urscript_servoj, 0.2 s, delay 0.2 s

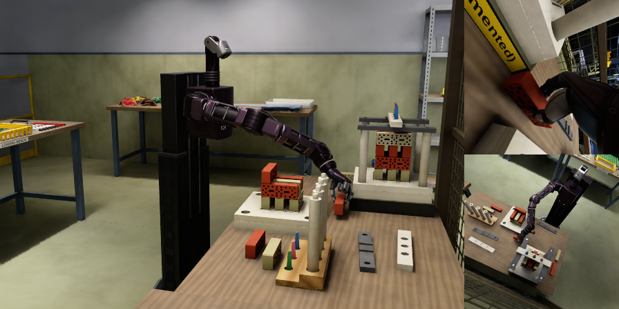R joints 85 13 -119 56 53 -48 49, 683 -110 55, 10 -41 -91, 97 24 0, 24, tips 13 20 104, 19 57 105, 6 57 105, -8 33 52, -17 33 47. Torso joints 642. Base. Camera 1197 -1747 586, -50 84 -21, 86 51 0
servoj([1.4909, 0.2195, -2.0711, 0.9691, 0.9327, -0.8402, 0.8497])
rq_move(178)
set_thumb([0.013, 0.020, 0.104])
set_index([0.019, 0.057, 0.105])
set_middle([0.006, 0.057, 0.105])
set_ring([-0.008, 0.033, 0.052])
set_little([-0.017, 0.033, 0.047])
set_torso([0.642])
set_base([0.000, 0.000, 0.0000])

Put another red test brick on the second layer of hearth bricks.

servoj([1.7151, 0.4399, -2.0721, 1.3791, 0.9528, -0.9870, 0.8952])
rq_move(224)
set_thumb([0.015, 0.046, 0.095])
set_index([0.018, 0.045, 0.101])
set_middle([0.004, 0.045, 0.100])
set_ring([-0.008, 0.033, 0.049])
set_little([-0.017, 0.033, 0.044])
set_base([0.000, 0.000, -0.0003])
